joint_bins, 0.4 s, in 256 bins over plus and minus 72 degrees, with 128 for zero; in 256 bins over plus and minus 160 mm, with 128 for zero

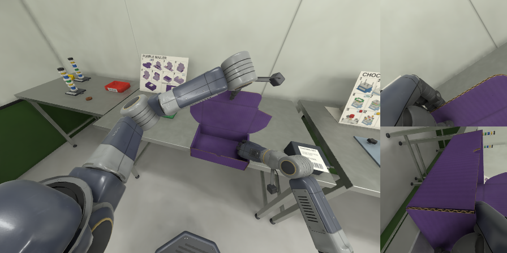R joints 53 36 -68 103 51 -60 -74, 547 -126 822, 69 -6 -72, 10 100 1, 5, tips 14 39 122, 20 58 124, 4 60 125, -13 61 121, -27 63 109. L joints 8 93 -63 81 33 -94 62, 610 -2 1078, 35 0 -94, -94 -7 -35, 0, tips 15 -38 124, 22 -51 124, 5 -52 125, -12 -55 122, -27 -59 109. Torso joints 472. Base. Head 17 43. Camera 110 24 1339, 70 22 -68, 29 -96 0

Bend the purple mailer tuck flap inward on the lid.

128 130 127 129 129 128 130 0 128 128 128 128 128 128 128 128 128 128 128 128 128 128 128 138 118 104 159 82 134 159 0 128 128 128 128 128 128 128 128 128 128 128 128 128 128 128 124 128 128 128 128 128
